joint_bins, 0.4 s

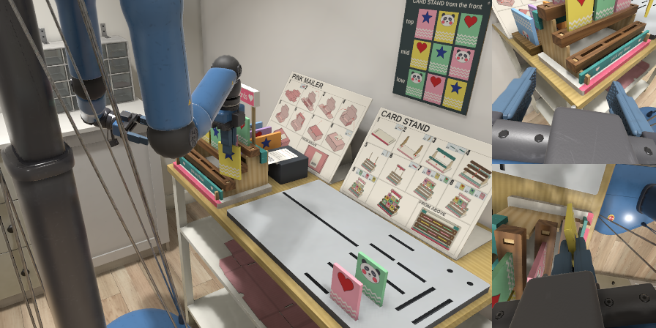R joints -35 -2 109 0 -107 108, 359 -23 182, 0 0 -100, -96 -29 0, 7. L joints 76 4 59 60 -111 -139, 304 376 119, 65 -71 -25, -76 -62 -19, 94. Torso joints 828. Base. Camera -253 -914 666, 54 72 -44, 80 -61 -1

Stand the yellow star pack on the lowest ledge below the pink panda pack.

111 145 107 128 133 202 12 128 128 128 128 128 128 255 128 128 128 128
